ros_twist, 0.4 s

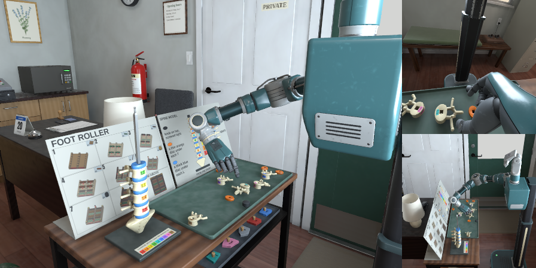R 449 -165 101, -23 -35 -91, -85 53 1, 33, tips 15 14 124, 15 79 126, 7 44 74, -10 40 66, -21 39 60. Base. Camera -90 682 522, 61 -75 -27, -78 -63 -1

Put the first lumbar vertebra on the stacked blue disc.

twist: {linear: {x: -0.005, y: -0.047, z: -0.037}, angular: {x: 0.00, y: -0.01, z: 0.40}}
gripper: {position: 0.032}
thumb: {thumb_x: 0.000, thumb_y: 0.000, thumb_z: 0.000}
index: {index_x: 0.000, index_y: 0.000, index_z: 0.000}
middle: {middle_x: 0.000, middle_y: 0.000, middle_z: 0.000}
ring: {ring_x: 0.000, ring_y: 0.000, ring_z: 0.000}
little: {little_x: 0.000, little_y: 0.000, little_z: 0.000}
cmd_vel: {linear: {x: 0.000, y: 0.000}, angular: {z: 0.000}}
